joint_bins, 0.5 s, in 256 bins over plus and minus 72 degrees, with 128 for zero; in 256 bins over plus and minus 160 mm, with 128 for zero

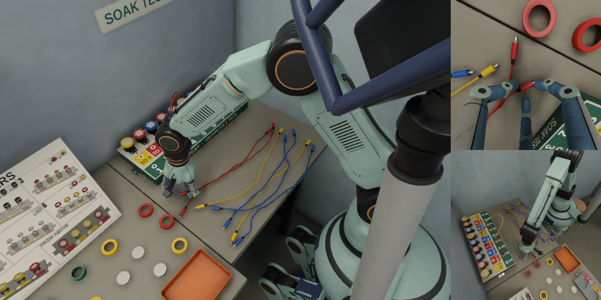R joints -24 23 105 -6 40 34, 425 202 23, 2 2 -100, 100 -9 2, 32, tips 0 -23 146, 21 13 146, -21 12 147. Torso joints 169. Base. Camera -1 489 781, 43 -49 -76, -77 -64 -3

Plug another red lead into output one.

128 130 128 128 126 128 6 128 138 129 128 127 129 140 121 127 128 128 128 128
